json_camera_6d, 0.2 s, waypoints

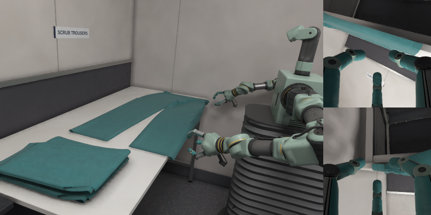R 431 -46 1846, -69 40 60, -71 -27 -65, 48, tips 0 -32 147, 28 16 147, -28 16 147. L 134 150 997, -56 7 82, -37 87 -33, 48, tips 0 32 147, 28 -16 147, -28 -16 147. Base. Camera 1299, 8 -95 -31
{"right": {"position": [0.431, -0.046, 1.846], "rotation": [0.094, 0.877, -0.471, -0.713, -0.271, -0.647], "gripper": 0.048, "thumb": [0.000, -0.032, 0.147], "index": [0.028, 0.016, 0.147], "middle": [-0.028, 0.016, 0.147]}, "left": {"position": [0.134, 0.150, 0.997], "rotation": [0.736, 0.496, 0.462, -0.374, 0.865, -0.334], "gripper": 0.048, "thumb": [0.000, 0.032, 0.147], "index": [0.028, -0.016, 0.147], "middle": [-0.028, -0.016, 0.147]}, "base": [0.000, 0.000, 0.000]}

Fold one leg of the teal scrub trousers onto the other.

{"right": {"position": [0.431, -0.046, 1.846], "rotation": [0.094, 0.877, -0.471, -0.713, -0.271, -0.647], "gripper": 0.048, "thumb": [0.000, -0.032, 0.147], "index": [0.027, 0.017, 0.147], "middle": [-0.028, 0.016, 0.147]}, "left": {"position": [0.123, 0.161, 0.989], "rotation": [0.785, 0.016, 0.620, 0.053, 0.994, -0.093], "gripper": 0.048, "thumb": [0.000, 0.032, 0.147], "index": [0.028, -0.016, 0.147], "middle": [-0.028, -0.016, 0.147]}, "base": [0.000, 0.000, 0.000]}
